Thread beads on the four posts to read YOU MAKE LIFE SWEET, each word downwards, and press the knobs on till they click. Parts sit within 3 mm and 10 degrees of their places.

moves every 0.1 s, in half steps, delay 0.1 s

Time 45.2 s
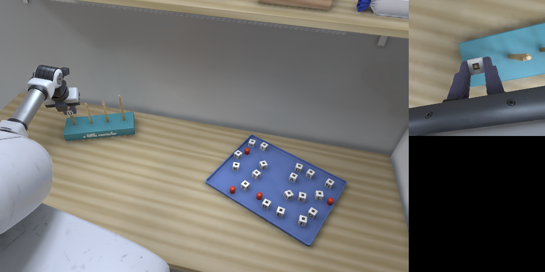C543 R380693489493591542599500516021e380652375

R500554500
R500540500500500500511
R500520500
hold
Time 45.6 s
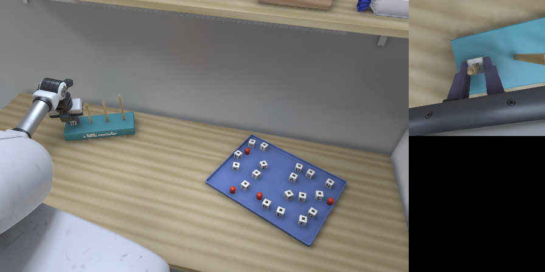C543 R380704489493591542599500516021e380656375

hold
hold
hold
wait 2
R500476500
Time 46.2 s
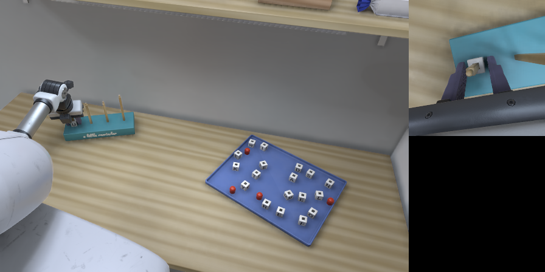C543 R380704489493591542599500516032e380656375

R500450500
R500420500
R502406498
R511408494
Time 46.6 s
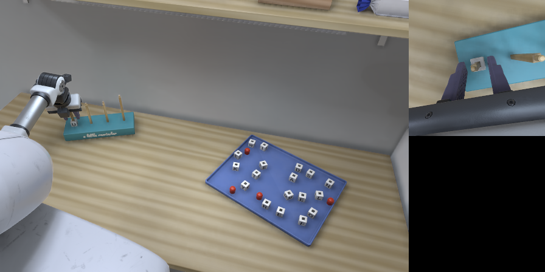C543 R380692489493591542599500516032e381649375

R525424490e502468498
R549452479500502500500
R573474467500506500500
R592494458498510500500
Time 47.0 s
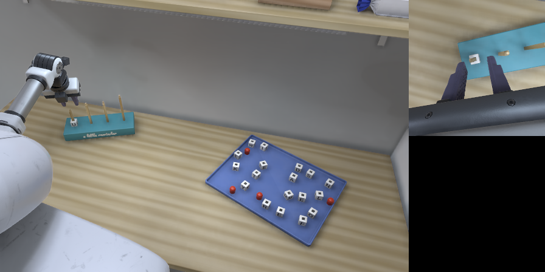C543 R388678486494591542599500515032e379644373

R602506454498514498500
R605514451500514498500
R605516451500514498500
R605516451500514500500
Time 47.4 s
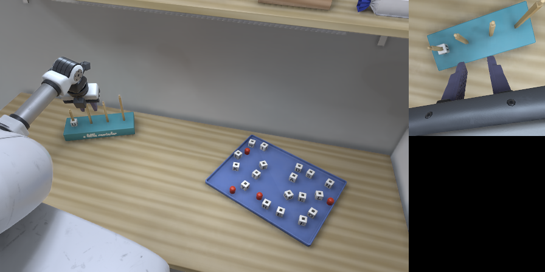C543 R408679476498591542600500506032e376644369

R608518453498514500500
R607518451498514500500
R605516451498514498500e508510511
R605516451500514498500e513510516
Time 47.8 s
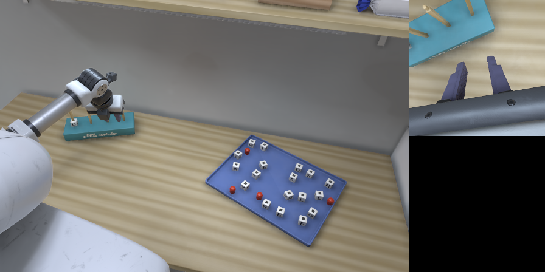C543 R431683466502591542600500496032e376645370

R606516453500514500500e518508521
R606516453500514500500
R605514451500514498500
R605516451498514498500
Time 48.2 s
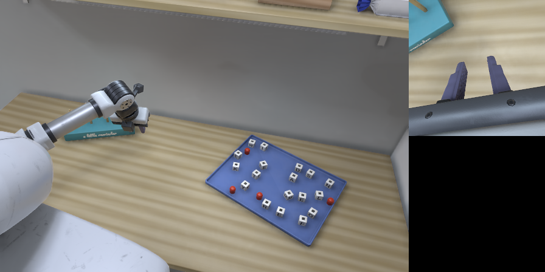C543 R452686456506591541599500486032e381646375

R605516451498514500500
R606516453500514500500
R605516451500514500500
R605516451500514500500
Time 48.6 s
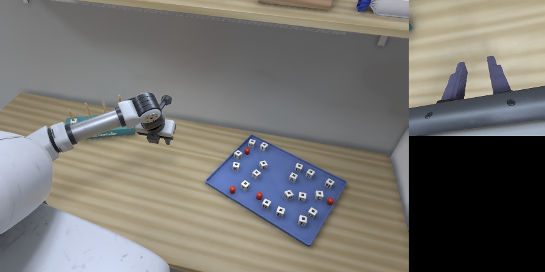C543 R474689446510591540597500476032e389646383

R605514451500512500500
R606514453500512500500
R605516451500514500500
R605516451500514498500
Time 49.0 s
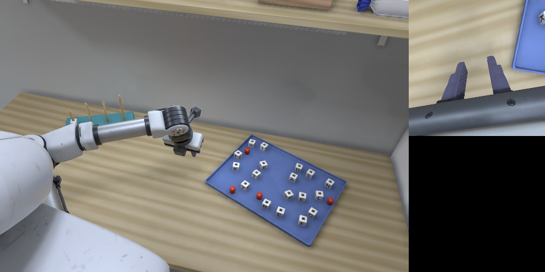C543 R496692435513591539594500467032e403646392

R605514451500514498500
R605514451500514500500
R605516451500514500500
R605516451500514500500
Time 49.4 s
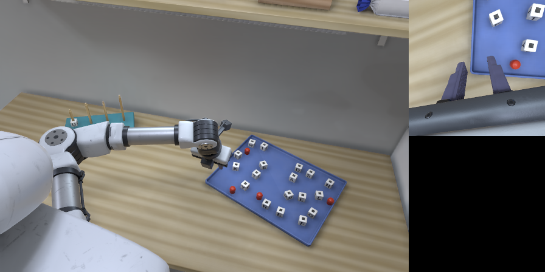C543 R518696425517591537591500458032e420646399

R606514453500514498500
R605514451500514498500
R605516451500514500500
R605516451500514500500
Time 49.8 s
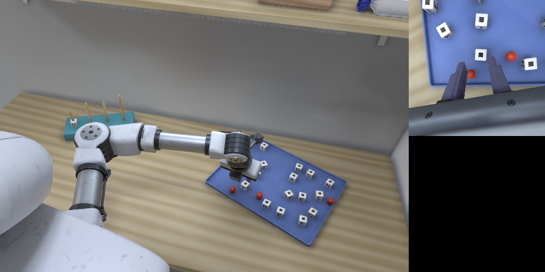C543 R540699415521591535586499449032e440647402

R605514451500514500500
R603514452500514500500
R603514452500514498500
R603514452500512498500
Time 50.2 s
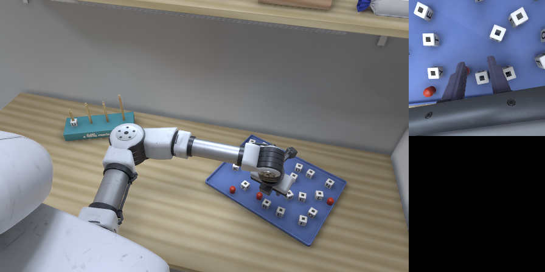C543 R562702405524591533581500441032e461648401

R598514455500512500500
R585512461500510500500
R570510470500508498500
R549506477
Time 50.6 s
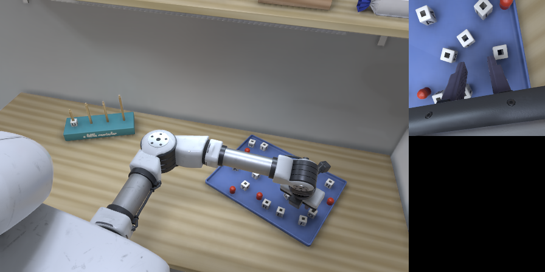C543 R581705396527592530576500435032e478650396

R532504484
R517502493
hold
hold
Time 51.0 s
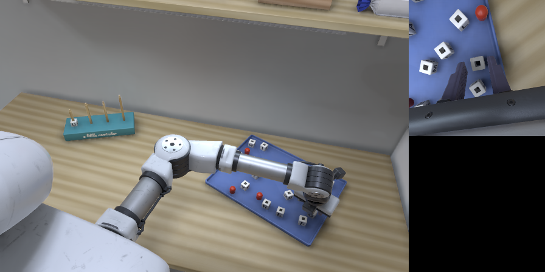C543 R587705393528591530575499434032e482651395

hold
R498508500
R498518500
R498528500
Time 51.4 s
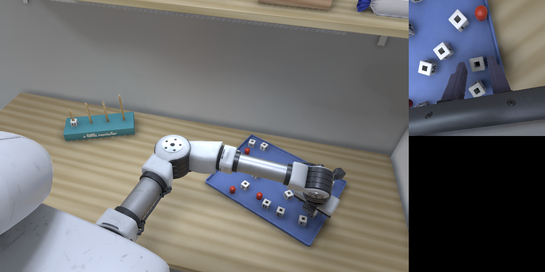C543 R587707393528591530575499434032e482652395

R500528500
R500524500
R500516502
hold
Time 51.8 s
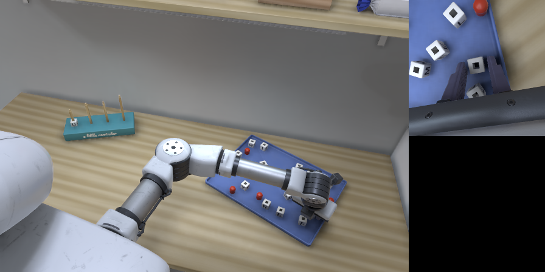C543 R587712393528591530575499434032e482654395

R500502500
R500500498500502500468
hold
hold
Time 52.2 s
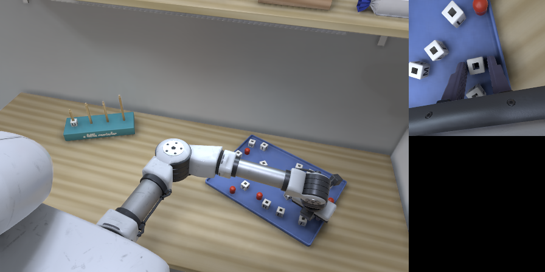C543 R587712393528591530574499433032e482654395

hold
hold
hold
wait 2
R500476500
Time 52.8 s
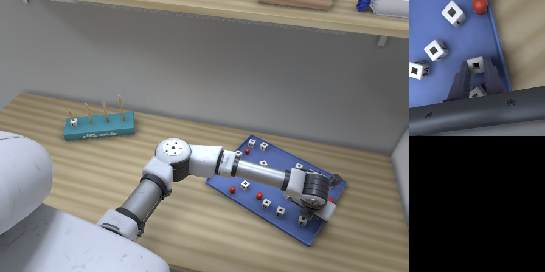C543 R587712393528591530574499433021e482654395

R498454502
R485440509
R466444516500498500500e471476511
R438454529500494500500e443484522
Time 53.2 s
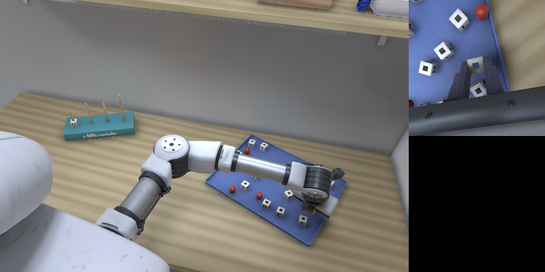C543 R585703394528591530575499433021e479649396

R411466540500490500500
R398476546500486500500
R395486549500486502500
R395486551500486502500
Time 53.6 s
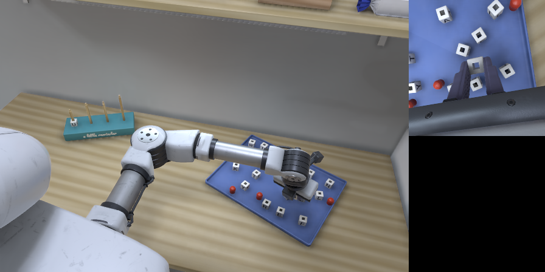C543 R567697402526591532579499439021e460647401

R393488549500486502500
R393488549500486500500
R395488549498486500500
R395486549498486500500
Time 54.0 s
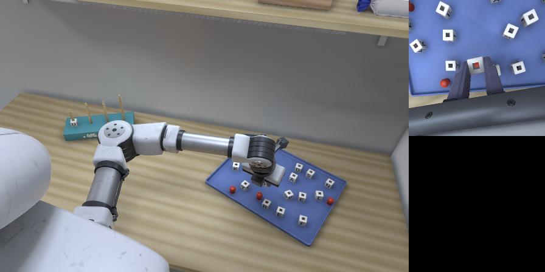C543 R545694413523591535585499447021e439645402

R395486549500488502500
R393488549500488502500
R395488549500486500500
R395486549500486500500
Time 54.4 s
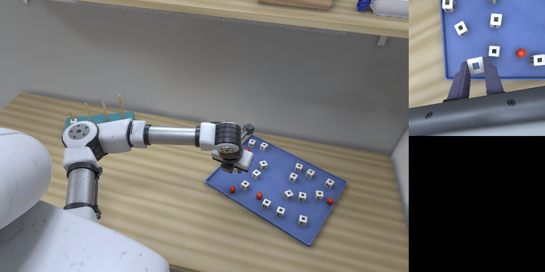C543 R522691423519591536589499455021e419645398

R395486549500486502500
R393486549500486502500e421506465
R395486549500486500500
R395488549500486500500
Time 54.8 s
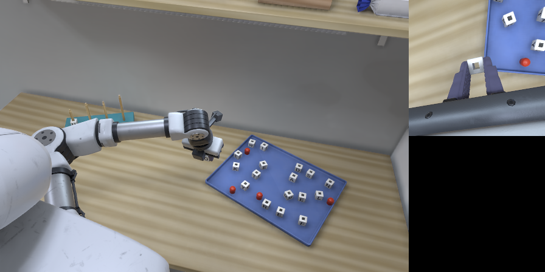C543 R500688433515591538593500464021e402646391

R395486549500486500500
R395486549500486500500
R393486551500486500500
R393488549500488500500
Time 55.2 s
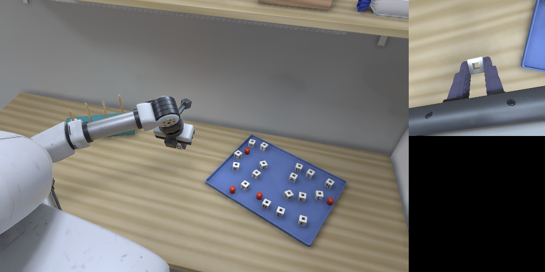C543 R479685443512591540597499474021e389645382

R395488549500488500500
R395486549500486502500
R395486549500486502500
R395486549500486500500
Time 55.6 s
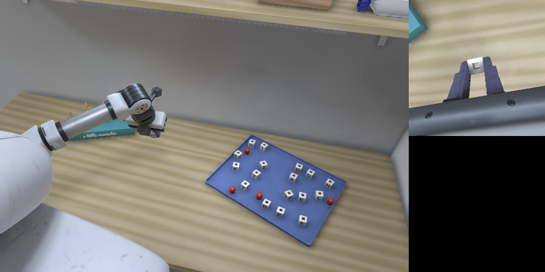C543 R456683454507591541599500483021e381645375

R395486549500486500500
R394486547500486500500
R394486547500486500500
R395486549500486502500
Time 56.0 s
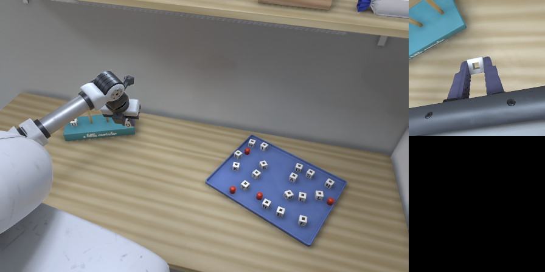C543 R434680464504591541600499493021e377645370

R395488549500488502500
R395488549502488502500
R393486549502486500500
R394486547500486500500
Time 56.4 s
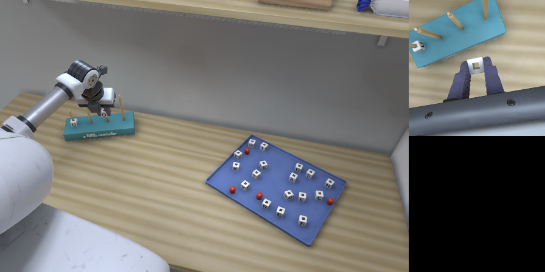C543 R412677474500591541600500502021e376644370

R400490546500486500500
R410498542500488502500
R421506538502490502500
R432518532502492502500
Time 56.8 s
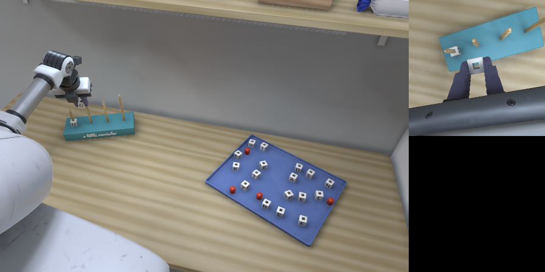C543 R392675484496591541599500511021e380643373

R444530526500492500500
R459530519
R474522513
R487510506
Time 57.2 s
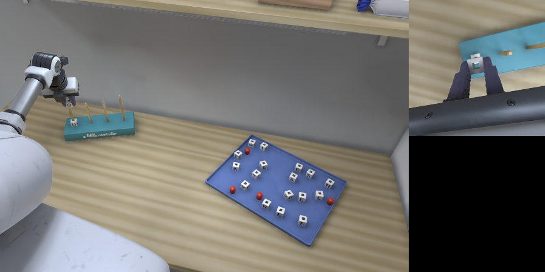C543 R381681489494591540599499516021e382645376

hold
hold
hold
R500518500
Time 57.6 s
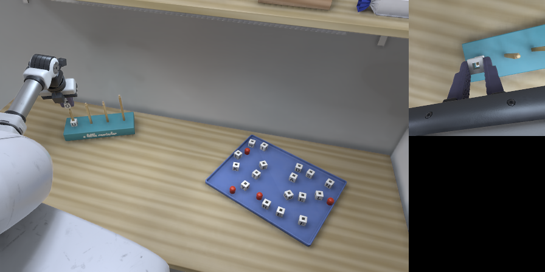C543 R380682489494591541599500516021e382645376

R500534502
R500536502
R500522500
R500510498
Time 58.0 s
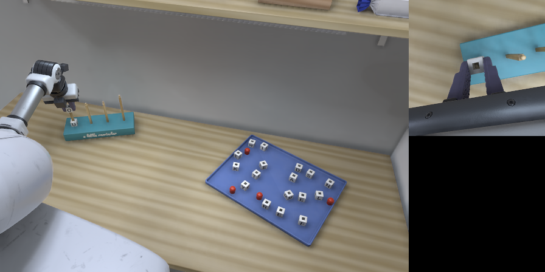C543 R380687489494591541599500516021e382648376

R500504500
hold
hold
hold
hold
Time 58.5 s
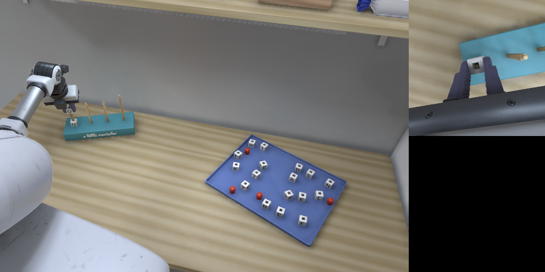C543 R380688489494591541599500516021e381649376

R500512500
R500526500
R500538500
R500542500
R500536500
